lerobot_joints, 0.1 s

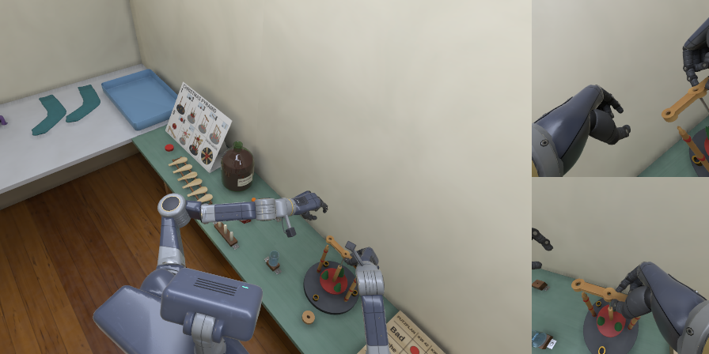R joints 39 70 -52 99 51 -83 67, 582 -133 263, 17 52 -84, 96 -28 2, 6, tips 16 31 124, 16 61 126, 7 44 67, -10 42 59, -22 40 54. L joints 38 94 -80 91 55 -36 40, 640 35 312, 49 -30 -82, -70 43 -57, 15, tips 15 -26 124, 15 -68 125, 7 -43 74, -10 -40 66, -21 -39 59. Torso joints 489. Base. Camera -125 -198 1304, 58 36 -73, 58 -81 6
{"right_j1.pos": 39.5, "right_j2.pos": 69.9, "right_j3.pos": -52.2, "right_j4.pos": 99.0, "right_j5.pos": 50.9, "right_j6.pos": -83.1, "right_j7.pos": 67.3, "right_grip.pos": 6, "right_thumb_x.pos": 15.7, "right_thumb_y.pos": 31.1, "right_thumb_z.pos": 124.2, "right_index_x.pos": 16.0, "right_index_y.pos": 60.5, "right_index_z.pos": 125.7, "right_middle_x.pos": 6.6, "right_middle_y.pos": 44.0, "right_middle_z.pos": 66.7, "right_ring_x.pos": -9.9, "right_ring_y.pos": 41.7, "right_ring_z.pos": 59.4, "right_little_x.pos": -21.6, "right_little_y.pos": 40.1, "right_little_z.pos": 53.9, "left_j1.pos": 37.5, "left_j2.pos": 93.8, "left_j3.pos": -79.7, "left_j4.pos": 90.8, "left_j5.pos": 55.1, "left_j6.pos": -36.0, "left_j7.pos": 40.3, "left_grip.pos": 16, "left_thumb_x.pos": 15.0, "left_thumb_y.pos": -25.7, "left_thumb_z.pos": 124.2, "left_index_x.pos": 15.3, "left_index_y.pos": -68.2, "left_index_z.pos": 125.3, "left_middle_x.pos": 6.7, "left_middle_y.pos": -43.2, "left_middle_z.pos": 73.8, "left_ring_x.pos": -9.9, "left_ring_y.pos": -40.3, "left_ring_z.pos": 65.6, "left_little_x.pos": -21.3, "left_little_y.pos": -38.8, "left_little_z.pos": 59.3, "t1.pos": 489.3, "forward.pos": 0.0, "left.pos": 0.0, "turn_left.pos": 0.0}

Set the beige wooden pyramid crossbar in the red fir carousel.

{"right_j1.pos": 40.6, "right_j2.pos": 68.1, "right_j3.pos": -54.3, "right_j4.pos": 99.7, "right_j5.pos": 49.8, "right_j6.pos": -81.2, "right_j7.pos": 67.5, "right_grip.pos": 0, "right_thumb_x.pos": 16.4, "right_thumb_y.pos": 36.4, "right_thumb_z.pos": 122.7, "right_index_x.pos": 16.5, "right_index_y.pos": 56.0, "right_index_z.pos": 124.5, "right_middle_x.pos": 6.5, "right_middle_y.pos": 44.1, "right_middle_z.pos": 66.3, "right_ring_x.pos": -10.1, "right_ring_y.pos": 41.7, "right_ring_z.pos": 58.9, "right_little_x.pos": -21.1, "right_little_y.pos": 40.6, "right_little_z.pos": 53.5, "left_j1.pos": 37.5, "left_j2.pos": 93.8, "left_j3.pos": -79.7, "left_j4.pos": 90.9, "left_j5.pos": 55.0, "left_j6.pos": -36.0, "left_j7.pos": 40.4, "left_grip.pos": 16, "left_thumb_x.pos": 15.1, "left_thumb_y.pos": -24.9, "left_thumb_z.pos": 124.8, "left_index_x.pos": 14.7, "left_index_y.pos": -67.7, "left_index_z.pos": 125.8, "left_middle_x.pos": 6.6, "left_middle_y.pos": -43.3, "left_middle_z.pos": 73.2, "left_ring_x.pos": -10.0, "left_ring_y.pos": -40.4, "left_ring_z.pos": 65.8, "left_little_x.pos": -21.0, "left_little_y.pos": -39.0, "left_little_z.pos": 58.5, "t1.pos": 489.6, "forward.pos": -0.2, "left.pos": 0.0, "turn_left.pos": 0.0}
